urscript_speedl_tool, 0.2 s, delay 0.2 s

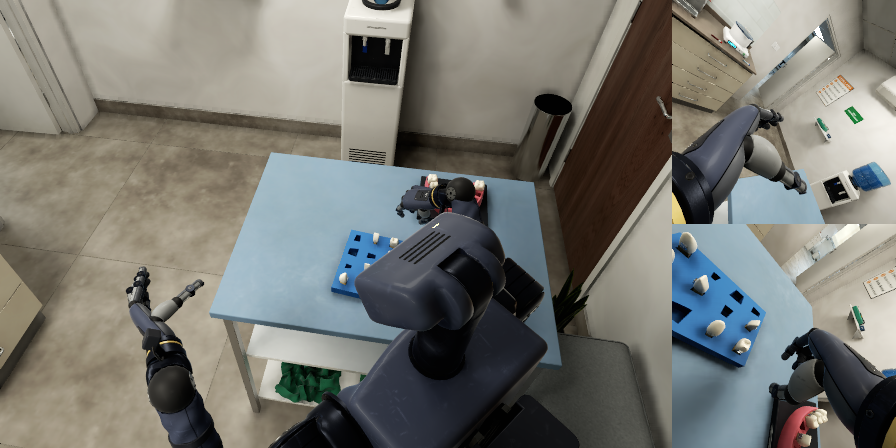R 228 1043 948, 5 96 26, -91 -6 40, 27, tips 15 18 125, 15 75 126, 7 44 74, -10 40 66, -22 39 60. L -313 769 536, 25 5 97, 97 -5 -25, 96, tips 15 12 123, 21 -106 124, 4 -106 125, -13 -107 122, -28 -104 102. Base. Camera 1997, 1 75 66, 100 -1 0

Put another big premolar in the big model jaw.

speedl(in_tool([0.087, 0.043, 0.014, -0.16, -0.01, -0.12]), a=5) # right
rq_move(185) # right
set_thumb([0.000, 0.000, 0.000]) # right
set_index([0.000, 0.000, 0.000]) # right
set_middle([0.000, 0.000, 0.000]) # right
set_ring([0.000, 0.000, 0.000]) # right
set_little([0.000, 0.000, 0.000]) # right
speedl(in_tool([0.000, 0.000, 0.000, 0.00, 0.00, 0.00]), a=5) # left
rq_move(0) # left
set_thumb([0.000, 0.000, 0.000]) # left
set_index([0.000, 0.000, 0.000]) # left
set_middle([0.000, 0.000, 0.000]) # left
set_ring([0.000, 0.000, 0.000]) # left
set_little([0.000, 0.000, 0.000]) # left
set_base([0.000, 0.000, 0.00])
